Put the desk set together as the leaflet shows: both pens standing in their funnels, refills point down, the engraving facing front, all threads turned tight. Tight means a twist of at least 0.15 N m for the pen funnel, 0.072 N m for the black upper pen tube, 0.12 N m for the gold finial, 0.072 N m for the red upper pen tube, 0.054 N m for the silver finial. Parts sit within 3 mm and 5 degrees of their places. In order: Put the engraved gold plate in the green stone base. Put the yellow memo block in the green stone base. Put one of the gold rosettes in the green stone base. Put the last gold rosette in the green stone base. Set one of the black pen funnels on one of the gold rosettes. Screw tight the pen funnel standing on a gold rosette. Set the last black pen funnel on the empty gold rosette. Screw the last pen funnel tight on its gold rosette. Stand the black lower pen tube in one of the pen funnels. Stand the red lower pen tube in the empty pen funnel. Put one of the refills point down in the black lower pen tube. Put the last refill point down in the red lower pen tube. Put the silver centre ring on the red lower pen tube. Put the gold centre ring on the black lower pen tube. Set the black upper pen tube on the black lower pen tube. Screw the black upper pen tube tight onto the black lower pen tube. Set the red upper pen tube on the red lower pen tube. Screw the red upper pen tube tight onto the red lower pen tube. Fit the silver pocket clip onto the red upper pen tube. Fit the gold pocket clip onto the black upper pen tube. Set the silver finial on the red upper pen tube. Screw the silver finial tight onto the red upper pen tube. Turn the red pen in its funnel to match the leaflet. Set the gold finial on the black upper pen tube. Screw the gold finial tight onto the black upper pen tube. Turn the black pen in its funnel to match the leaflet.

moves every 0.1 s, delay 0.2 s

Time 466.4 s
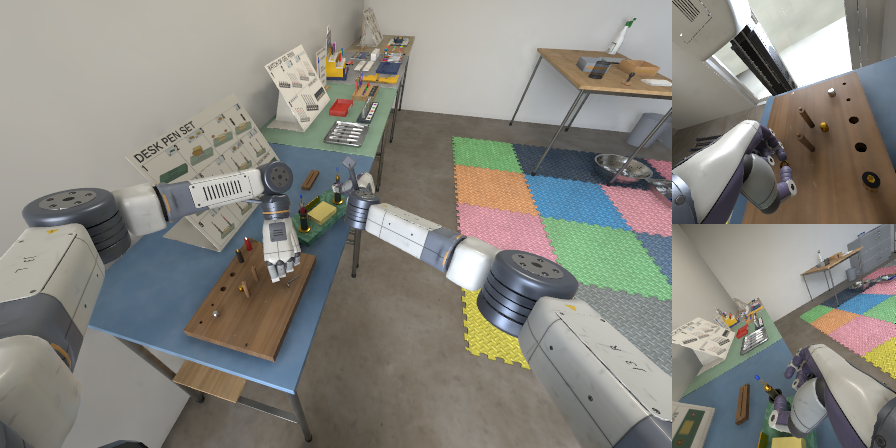C545 R506617412443544569577500564015t518525607i517568608m506543574r490541566l478539560e566585300 L465632345493600498475500597003t518468607i519444609m506456568r490459560l479460555e408570317 E512544

L513458522500498500500e519483511
L512469524500494500500e518488509
R500500500 L509483517500487500500e508493504
L505492511500482500500i500505497e499497500
L504494510500481500500i500504498e497498499
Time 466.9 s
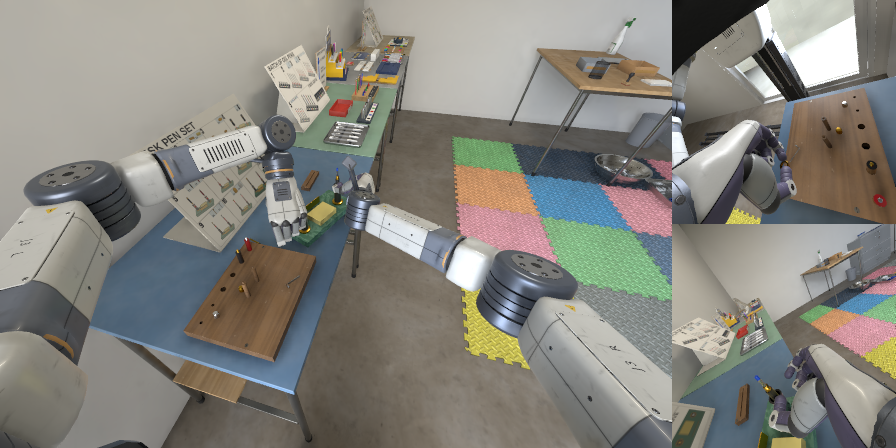C545 R506617411443544569577500564015t518525607i517568608m506543574r490541566l478539560e565585300 L470613354493600498466500594003t518468607i519444609m506456568r490459560l479460555e414562321 E512544

L505495511500481500500i501504498e497497499
L506495512500481500500e497498499
L506495513500481500500
L507495514500481500500
L508495516501481500500
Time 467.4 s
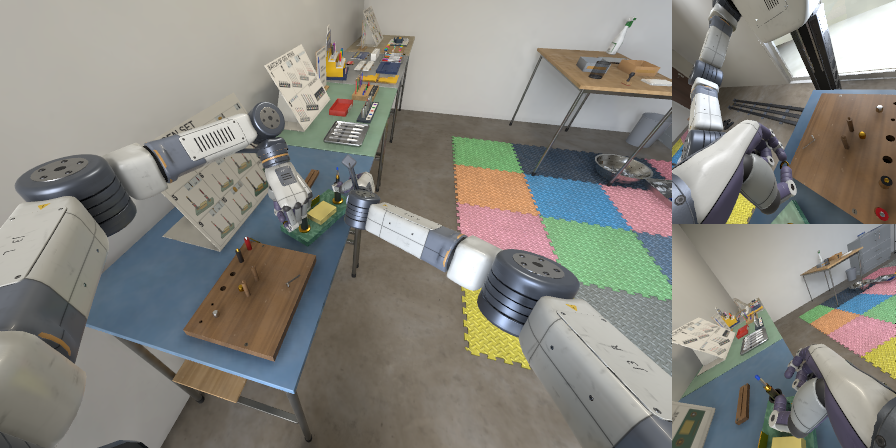C545 R506616411443544569577500564015t518525607i517568608m506543574r490541566l478539560e566585300 L473609360495600495435500576003t518468607i519444608m506456568r490459560l479460555e413560321 E512544

L509496517501481500500
L510496519500481500500
L511496520500481500500
L511496521501481500500
L510496521501481499500e504495502
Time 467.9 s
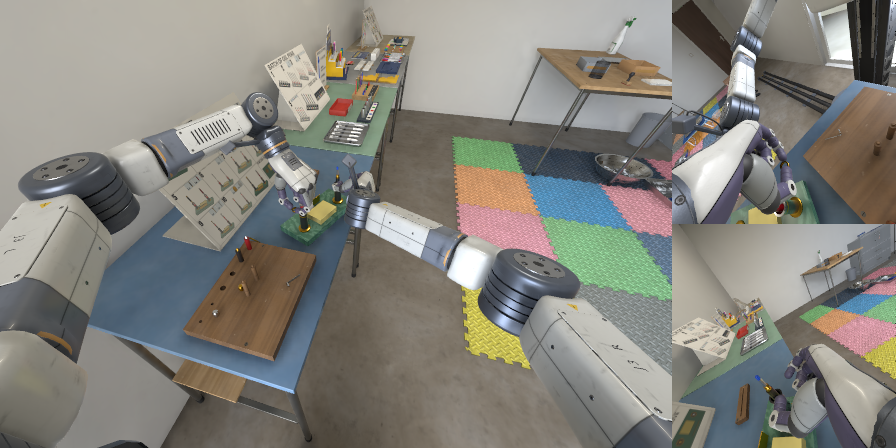C545 R506616411443544569577500564015t518525607i517568608m506543574r490541566l478539560e566585300 L478607370496600493412500548003t518468607i519444608m506456568r490459560l479460555e415560322 E512544

L510496520500481499500
L510496520500481500500t499498498i500505498
L510497520501480500500m500500499r500499499l500499499
L511496521501481500500
L510496520500481500500i501505497
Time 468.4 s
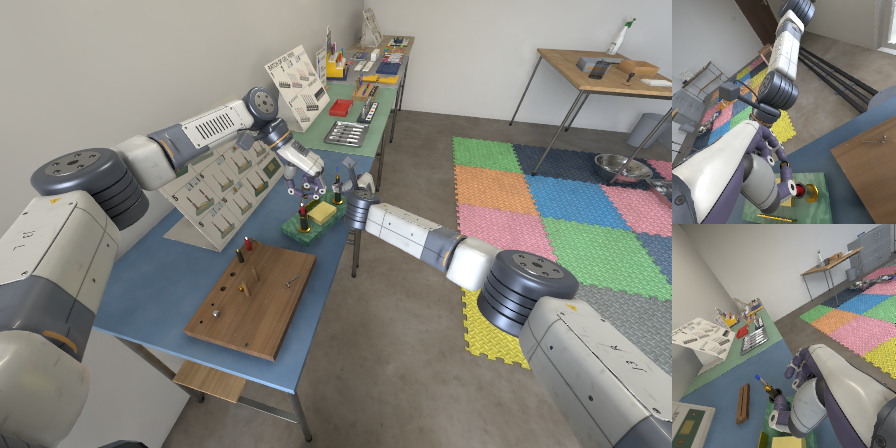C545 R506617411443544569577500564015t518525607i517568608m506543574r490541566l478539560e566585300 L483606381499600493401500513003t518468607i518444609m506456568r490459560l479460554e418559323 E512544

L511496520500481500500m500499499r500499499
L510496521501481500500
L510496521501481500500t499497498m500499498r500499499l500500499e506491502
L511496520501481500500i501506497r500500498e507491503
L510496520500481500500m500500498r500499498l500500498
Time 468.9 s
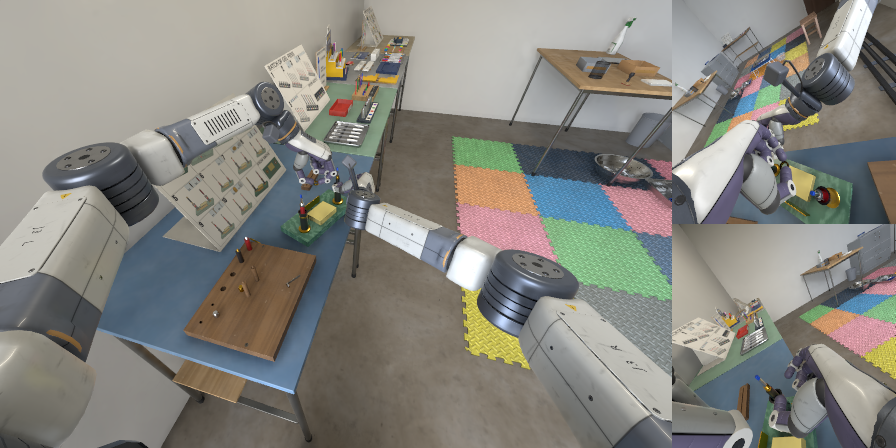C545 R506617411443544569577500564015t518525607i517568608m506543574r490541566l478539560e566585300 L489604392501600493403500478003t517468607i518444609m506455566r490458559l478459554e422557324 E512544

L510496520500481500500t500497497m500500498r500499498
L511496520501481500500t500498498i501505497m500500499
L510497519501481500500
L509497517500481500500i501506496r500501500
L507497515500481500500t499497497
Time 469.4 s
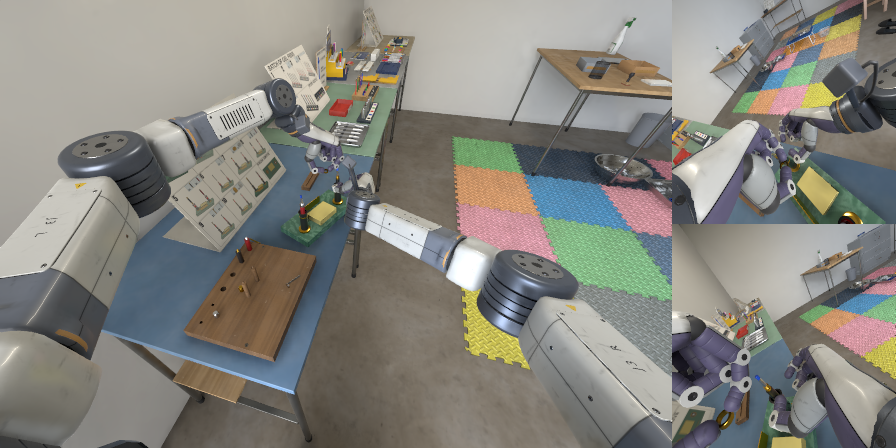C545 R506617411443544569577500564015t518525607i517568608m506543574r490541566l478539560e566585300 L494602402504600494415500448003t517467607i518444609m506455564r490457557l478459552e427554326 E512544

L506498512501481500500t499498498i501505497
L506499510501480500500t500499498i501504498m500500502r500500501l501500501e504488500
L505499509501480500500m500501503r500500502l501500502e505487500
L507500512500483500500t500499498r500501503l501501502e514492501
L510502519500487500500m500501502l500501502
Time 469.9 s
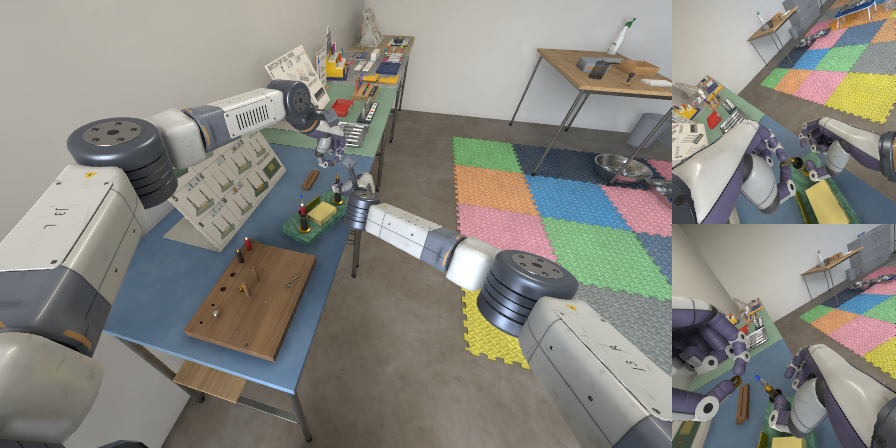C545 R506617411443544569577500564015t518525607i517568608m506543574r490541566l478539560e566585300 L498601410506600496439500421003t517468607i519444609m506455565r490458557l478459552e432550326 E512544

L510504519500491500500
L506507511500493500500
L501505503
L499502500501498500500
hold
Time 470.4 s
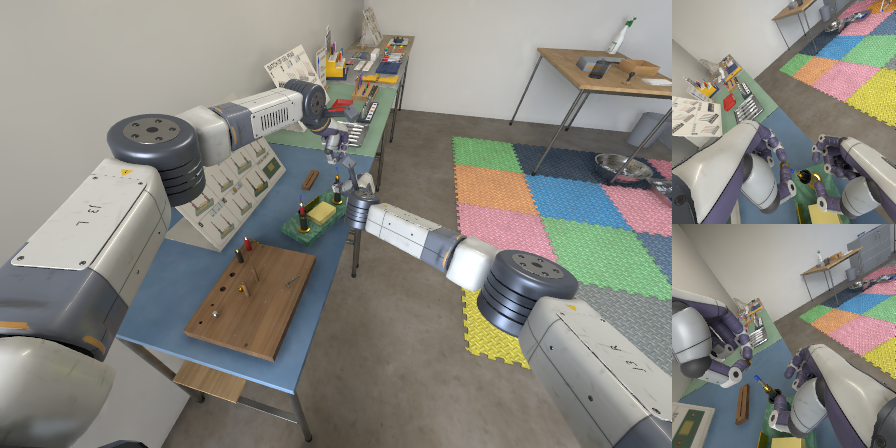C545 R506617411443544569577500564015t518525607i517568608m506543574r490541566l478539560e566585300 L501603417507600497456500410003t517468606i519444609m506457567r490459560l478460554e442550328 E512544

hold
L501500500
hold
hold
hold
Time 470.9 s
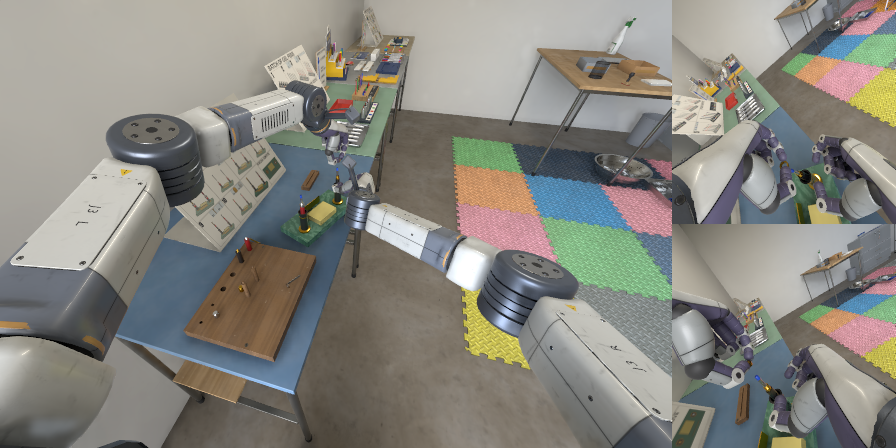C545 R506617411443544569577500564015t518525607i517568608m506543574r490541566l478539560e566585300 L502603417507600497457501410003t517468606i519444609m506457567r490459560l478460554e442550328 E512544

L499504501499500499500
L498508501497500499500
L499510501498500499500
L500509500
L500508500
L500506500
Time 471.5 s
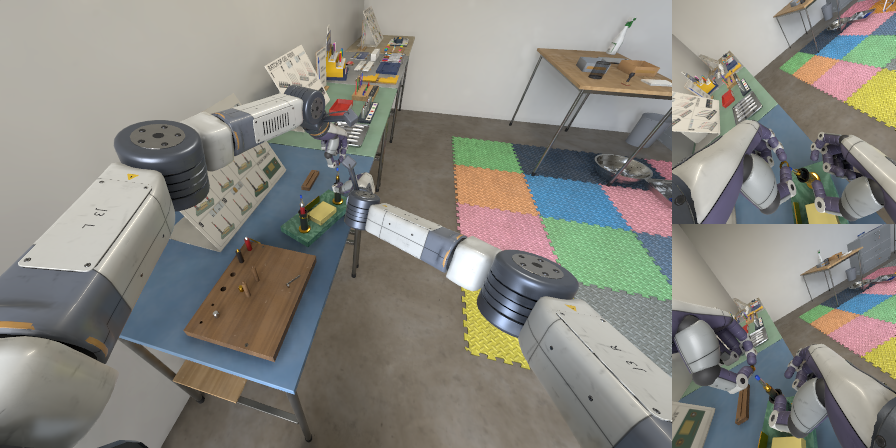C545 R506617411443544569577500564015t518525607i517568608m506543574r490541566l478539560e566585300 L501607417508600495457499410003t517468606i519444609m506457567r490459560l478460554e443552328 E512544

L500506500
L500506500499500499500
L499507500498500496500
L499508500496500492500
L497508501495500489500
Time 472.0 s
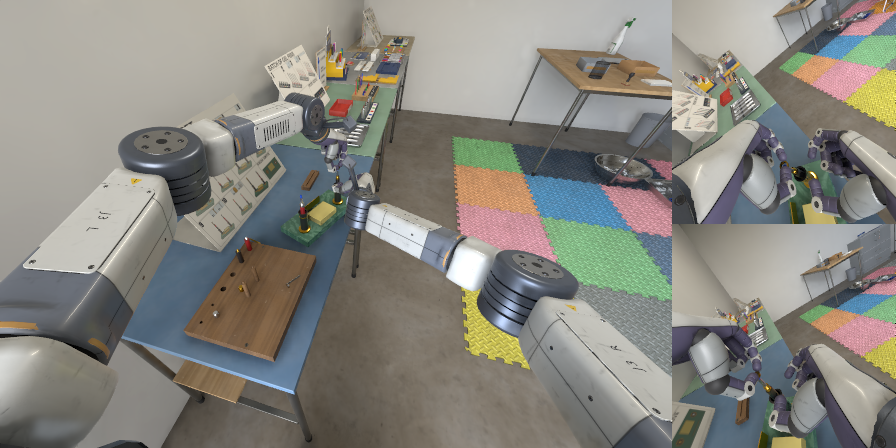C545 R506617411443544569577500564015t518525607i517568608m506543574r490541566l478539560e566585300 L501610417511599494457499410003t517468606i519444609m506457567r490459560l478460554e443555328 E512544

L498509501494500488500
L498507501495500490500
L500505500496500492500
L500504500t499499500i501505497m500500501
L500503500
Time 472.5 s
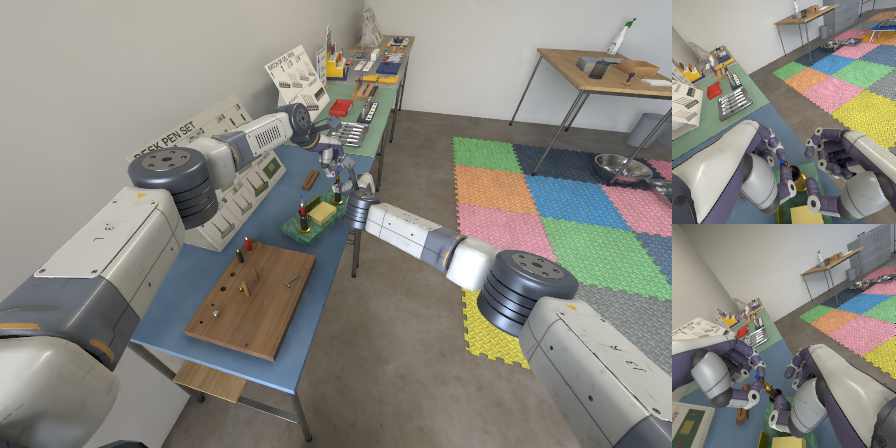C545 R506617411443544569577500564015t518525607i517568608m506543574r490541566l478539560e566585300 L501614417529595485457499410003t517468606i519444609m506457567r490459560l478460554e443562328 E512544

L500502500
L500502500
hold
L501501500
L502501499501500502500
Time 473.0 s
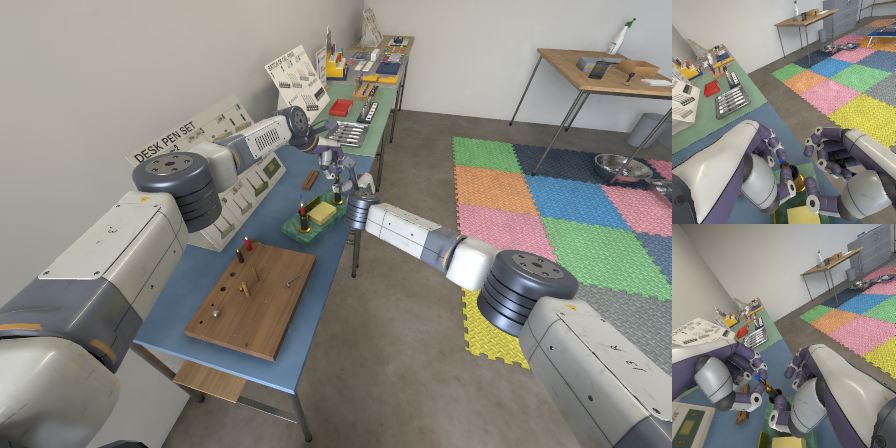C545 R506617411443544569577500564015t518525607i517568608m506543574r490541566l478539560e566585300 L501615417530594485457499410003t517468607i519444609m506457568r490459560l478460554e444563328 E512544

L502501499502500504500
L502500499504500507500
L502499499505500511500
L501499499506500513500e502485502
L501500500506500512500
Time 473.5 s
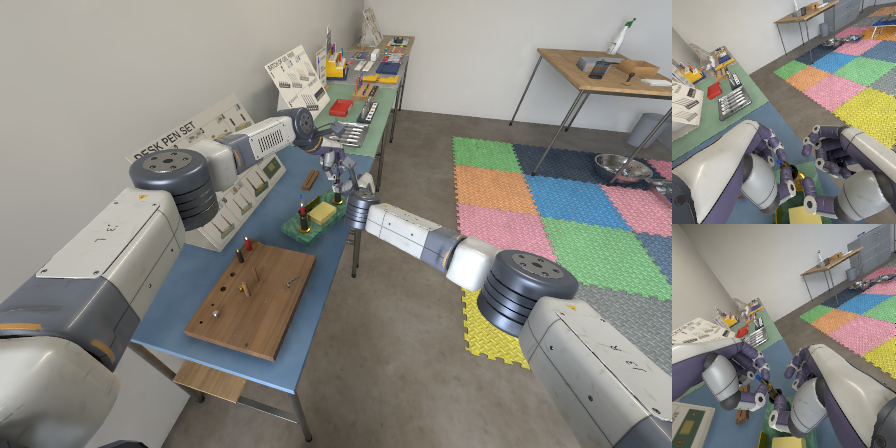C545 R506617411443544569577500564015t518525607i517568608m506543574r490541566l478539560e566585300 L502615416519598490457499410003t517468607i519444609m506457568r490459560l478460554e443560328 E512544

L500501500504500507500
L500502500
hold
hold
hold
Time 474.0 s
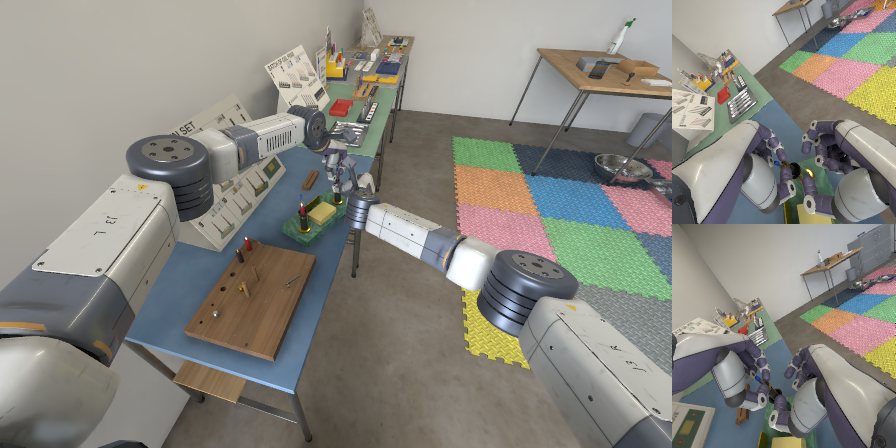C545 R506617411443544569577500564015t518525607i517568608m506543574r490541566l478539560e566585300 L501616417508600495457499410003t517468607i519444608m506457568r490459560l478460554e444557328 E512544

L501502499501500501500
L501503499502500502500
L500503500
L499503500t500499499i500503499
L500503500i500501500
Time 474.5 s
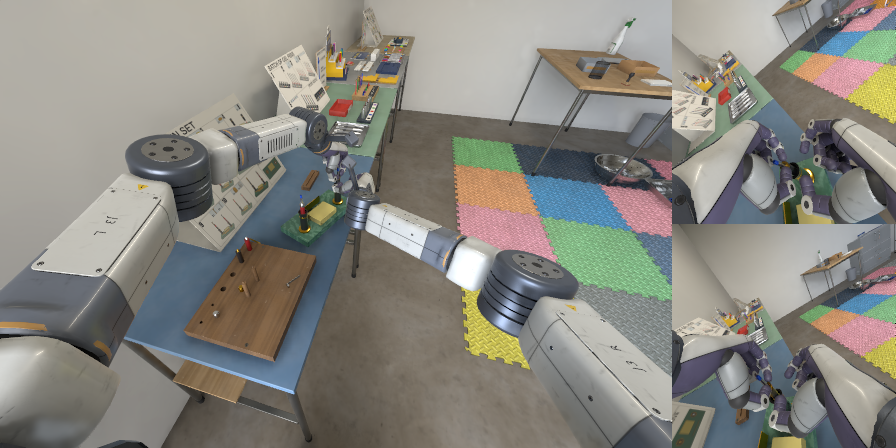C545 R506617411443544569577500564015t518525607i517568608m506543574r490541566l478539560e566585300 L502617417507600497457500410003t517468607i519444609m506457568r490459560l478460554e443557328 E512544

Lt500501500i500499500
Lt500504500i500497499
Lt500506501i500494499
Lt500505500i499489499m500500503r500500502l500500502
Lt500502499i499492500m500500504r500501504
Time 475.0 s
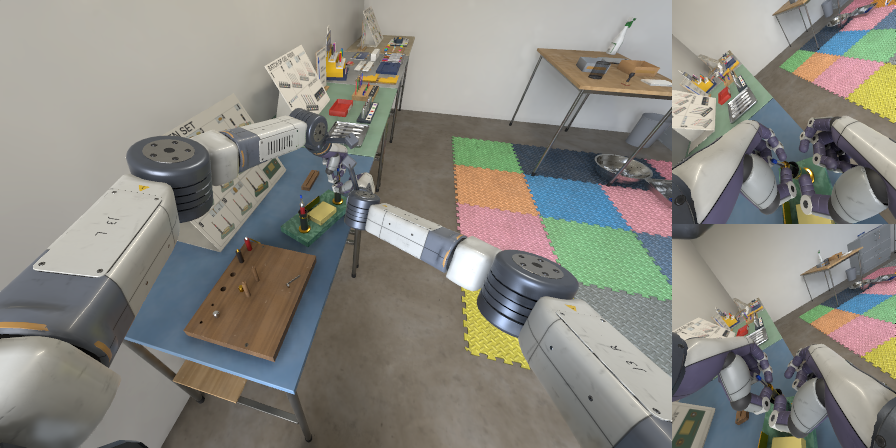C545 R506617411443544569577500564015t518525607i517568608m506543574r490541566l478539560e566585300 L501617417507600497457500410006t517470607i519443608m506457568r490459560l478460554e443557328 E512544

Lt500500499i499495500m500500505r500501505
Lt500499499r500501503l500500502
Lm500500502r500500502
hold
Lm500500501r500500501l501500501
Ll501500501
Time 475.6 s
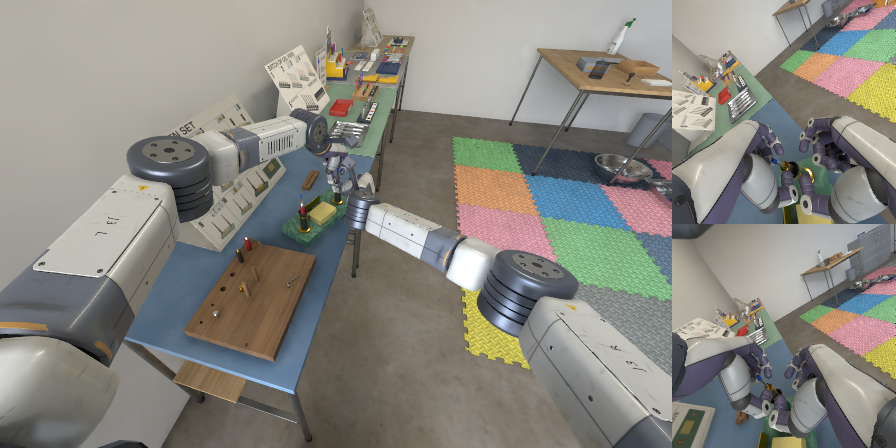C545 R506617411443544569577500564015t518525607i517568608m506543574r490541566l478539560e566585300 L502617417507600497457500410013t517473606i518434608m506457574r490460565l478460558e443557328 E512544

L500498500
L500488500l500500501
L499476499t500499500i499501500l500501501
L497465497t500497499i500503499m500500499r500500499l500501500
L494461494500499500500t500499500i500501500m500499500r500500501l500501501e487474498
L488470488500495500500
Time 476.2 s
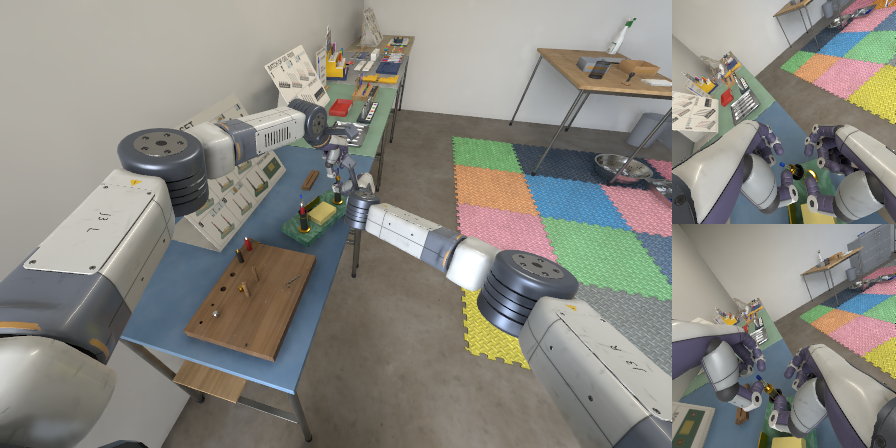C545 R506617411443544569577500564015t518525607i517568608m506543574r490541566l478539560e566585300 L501608416507600497457500410012t517472606i517434608m506457574r490460566l479461559e441553328 E512544

L482485482500489501500m500500501r500500501
L476499477500484501500
L472507473500482501500
L470511470499482501500
L469511468499481501500e470485487
